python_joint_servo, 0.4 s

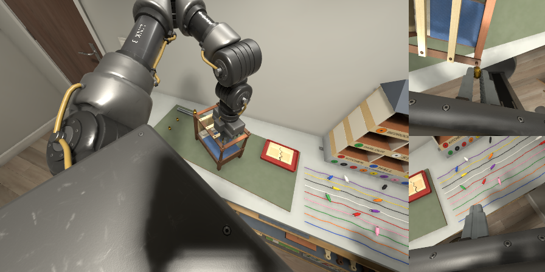R joints 117 55 -126 138 -58 -33 -21, 488 -321 1095, 57 6 -82, 9 -100 -1, 0. L joints 115 35 -116 138 -68 6 -2, 380 233 1087, 0 0 -100, -22 -98 0, 13. Torso joints 845. Base. Head 46 53. Camera 102 53 1532, 42 43 -80, 72 -69 0
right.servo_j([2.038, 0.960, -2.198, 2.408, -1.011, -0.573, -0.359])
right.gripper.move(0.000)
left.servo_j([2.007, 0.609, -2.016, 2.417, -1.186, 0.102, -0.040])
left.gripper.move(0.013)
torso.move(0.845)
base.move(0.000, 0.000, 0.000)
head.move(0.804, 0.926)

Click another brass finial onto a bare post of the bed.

right.servo_j([2.038, 0.960, -2.198, 2.407, -1.010, -0.573, -0.360])
left.servo_j([1.962, 0.604, -2.030, 2.407, -1.183, 0.052, -0.048])
left.gripper.move(0.000)
